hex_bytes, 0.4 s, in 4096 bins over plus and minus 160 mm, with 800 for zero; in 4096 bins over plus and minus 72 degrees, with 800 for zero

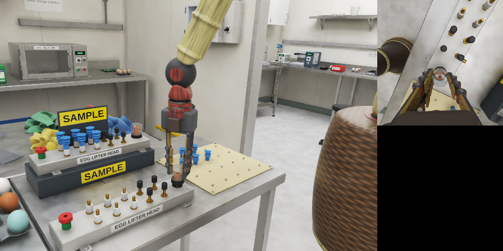R -13 381 770, 1 100 -1, -95 1 33, 35. Base. Camera 1319, 1 31 95, 100 -5 0

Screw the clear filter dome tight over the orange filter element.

7FD7F9843800800800FFF800800800
